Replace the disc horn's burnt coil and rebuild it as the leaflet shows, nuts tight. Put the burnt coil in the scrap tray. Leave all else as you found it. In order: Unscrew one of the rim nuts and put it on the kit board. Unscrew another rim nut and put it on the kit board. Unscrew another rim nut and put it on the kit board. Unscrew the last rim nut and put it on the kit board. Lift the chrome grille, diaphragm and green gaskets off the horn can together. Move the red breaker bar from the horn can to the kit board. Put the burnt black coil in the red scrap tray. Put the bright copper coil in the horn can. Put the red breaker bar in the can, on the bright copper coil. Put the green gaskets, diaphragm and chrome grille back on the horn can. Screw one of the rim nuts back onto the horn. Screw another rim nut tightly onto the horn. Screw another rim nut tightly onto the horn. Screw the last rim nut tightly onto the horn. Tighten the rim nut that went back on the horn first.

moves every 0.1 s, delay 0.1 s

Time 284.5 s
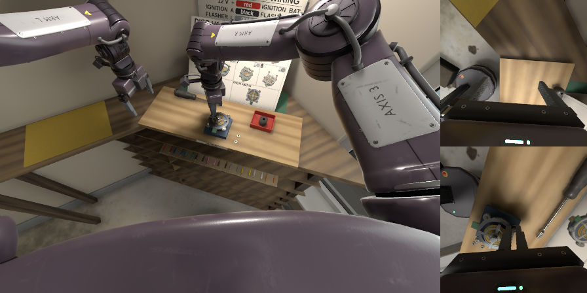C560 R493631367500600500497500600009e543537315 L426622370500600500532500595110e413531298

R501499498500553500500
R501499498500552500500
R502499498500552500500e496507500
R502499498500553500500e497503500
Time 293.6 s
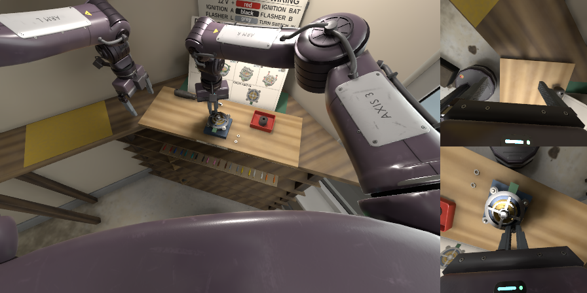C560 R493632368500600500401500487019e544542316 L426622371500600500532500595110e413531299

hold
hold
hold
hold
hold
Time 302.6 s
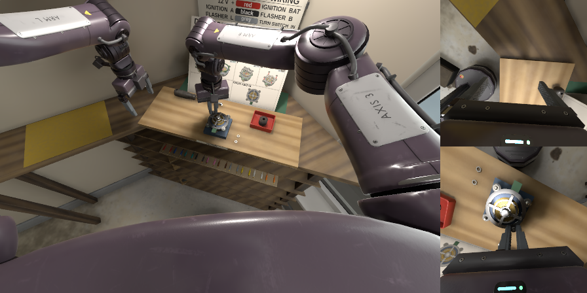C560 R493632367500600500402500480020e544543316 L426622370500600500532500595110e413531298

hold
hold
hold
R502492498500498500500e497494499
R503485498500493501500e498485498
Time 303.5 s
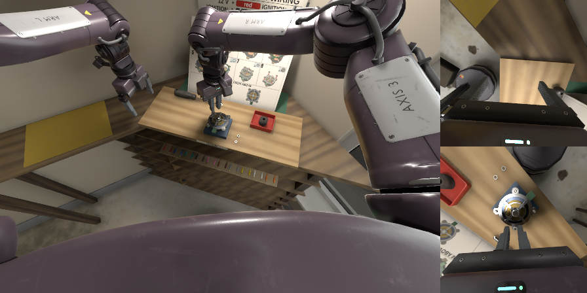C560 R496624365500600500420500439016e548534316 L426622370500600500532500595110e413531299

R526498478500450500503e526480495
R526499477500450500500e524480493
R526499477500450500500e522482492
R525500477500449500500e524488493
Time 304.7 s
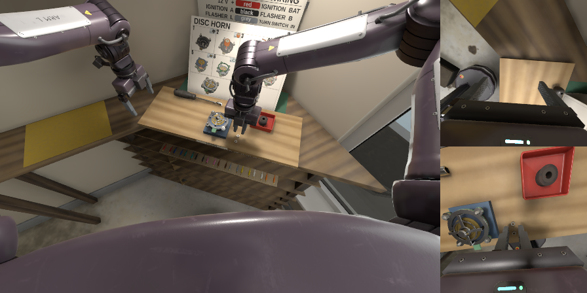C560 R518635345500600500594500466019e574526312 L426622371500600500532500595110e412531299

R501505499
hold
hold
hold
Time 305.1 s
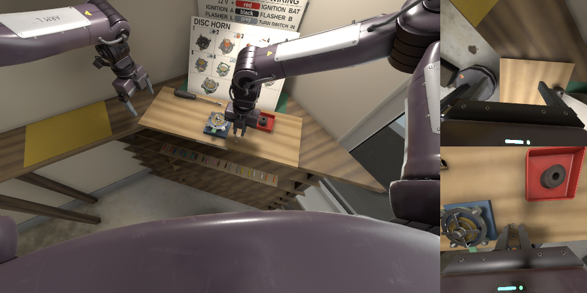C560 R519638346500600500595500468019e574529313 L426622371500600500532500595110e412531299

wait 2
R499499499
R499499500
hold
R500500499
hold
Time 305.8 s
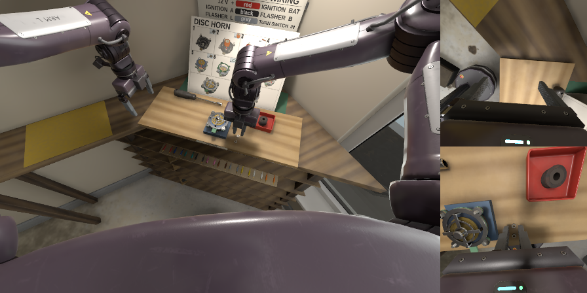C560 R518638346500600500595500468019e574530313 L426622371500600500532500595110e412531299

hold
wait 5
R501505498500506500500
R501511498500512500500
R501512499500509500500
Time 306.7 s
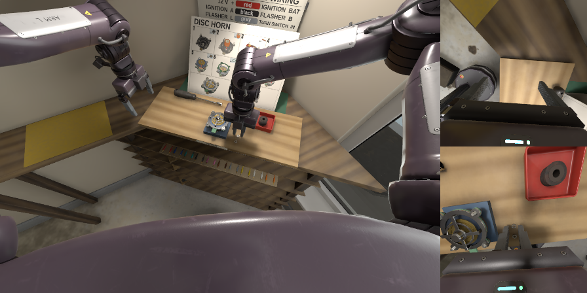C560 R518640346500600500592500460019e574532313 L426622371500600500532500595110e412531299

R501510500
R501505499
hold
hold
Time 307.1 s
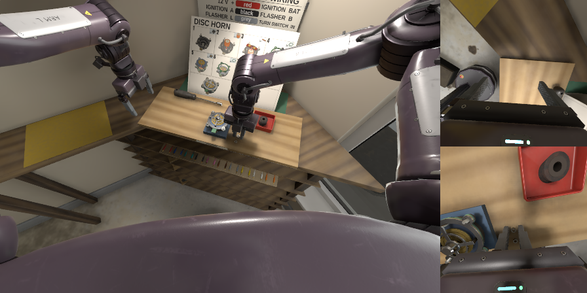C560 R518643346500600500591500458019e574534314 L426623371500600500532500595110e412531299

R500500498501500500481
R500500499
hold
hold
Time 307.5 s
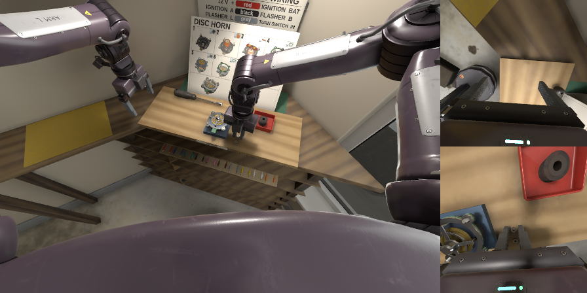C560 R518643346500600500591500458012e574534314 L426622371500600500532500595110e412531299

hold
hold
hold
hold
R501492499500497500500
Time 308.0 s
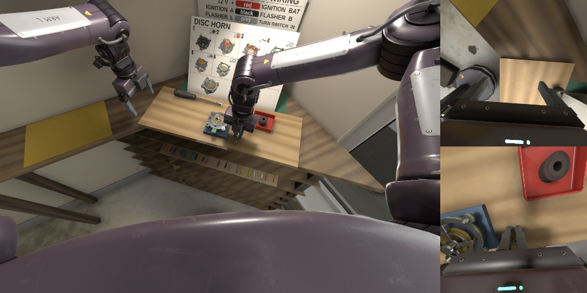C560 R518643346500600500591500458009e574534314 L426622371500600500532500595110e412531299

R501484499500491500500
R500478499500474500500
R500476498500457500500e499485496
R500475499500450500500
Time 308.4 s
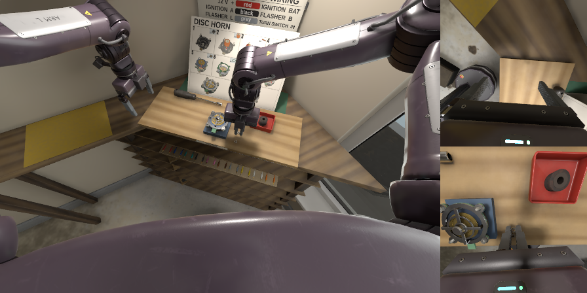C560 R518635346500600500600500495009e574527312 L426622371500600500532500595110e412531299

R500476501500449500500e497486496
R498479503500448500500e495489497
R496482506500448500500
R495487510500448500500e487494501
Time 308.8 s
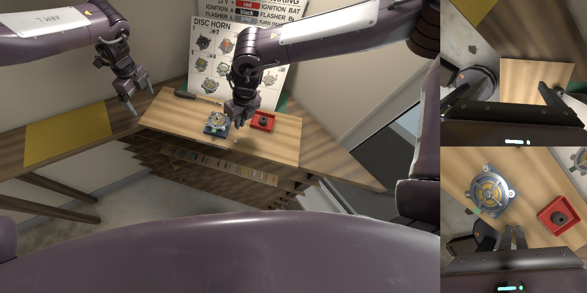C560 R517626347500600500581500559009e574522310 L426622371500600500532500595110e412531299

R492491514500447500500e484500504
R490496517500447500500e481505506
R489499519500448500500e478506506
R488500520501448500500e477508506
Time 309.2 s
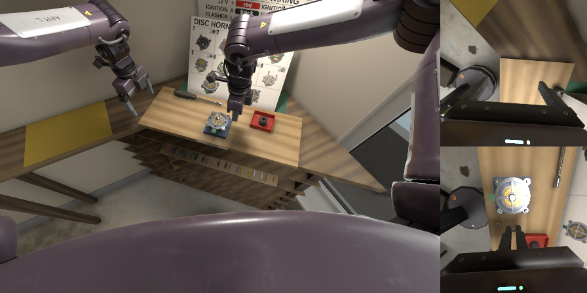C560 R513624355500600499504501600009e566521311 L426622371500600500532500595110e412531299

R489499520501450500500e477509506
R491500516500457500500e478506504
R494503510500466500500
R497506505501481500500
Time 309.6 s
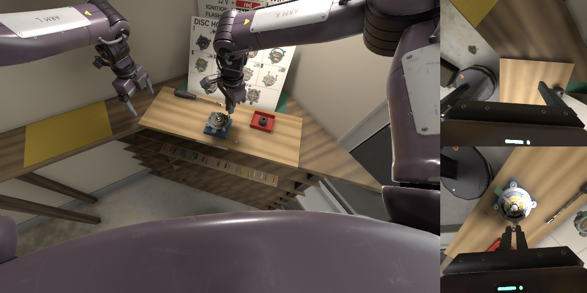C560 R509625362500600500443501582009e558523313 L426623370500600500532500595110e413531299

R500507501501494501500
R501505499500499501500
hold
hold
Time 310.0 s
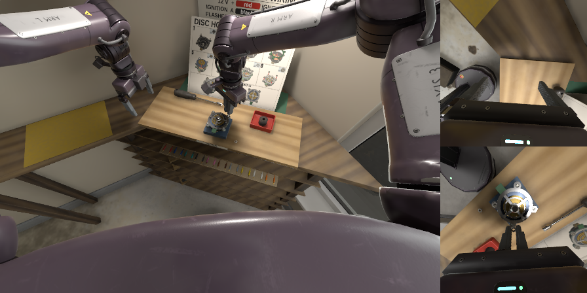C560 R508627363500600500438500579009e557524313 L426623371500600500532500595110e412531299

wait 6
R501502498
R501505497
R502507497
R502507497
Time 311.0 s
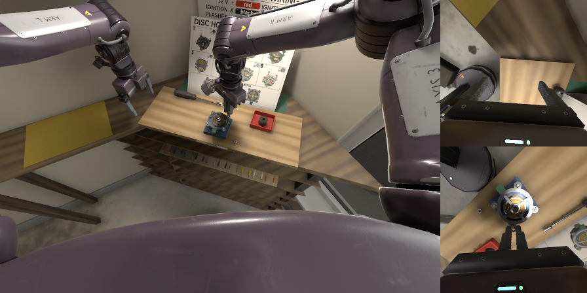C560 R508628363500600500438500579009e557525314 L426623371500600500532500595110e412531299

R501506498
R501505499
hold
hold
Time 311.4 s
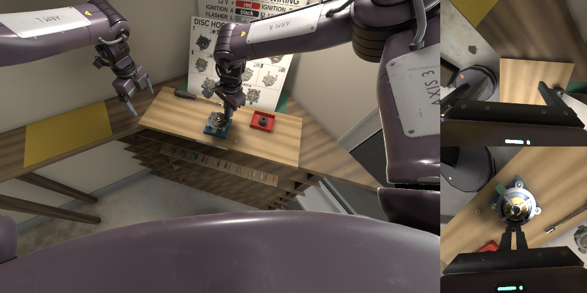C560 R509631363500600500438500579009e557526314 L426623371500600500532500595110e412531299

R500500498
hold
R500500498500503500500
R500500498500522500500
R500500498500542500500
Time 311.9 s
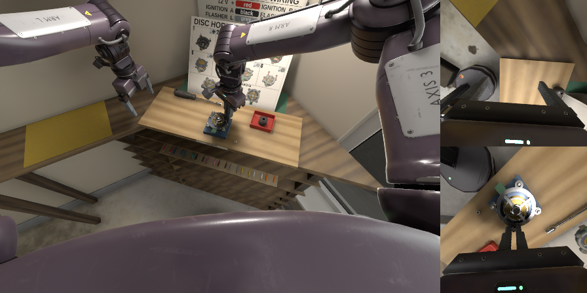C560 R509631363500600500440500580009e557526314 L426623371500600500532500595110e412531299

R500500499500551500500
R500500499500553501500
R500500499500553501500
R501500498500553500500
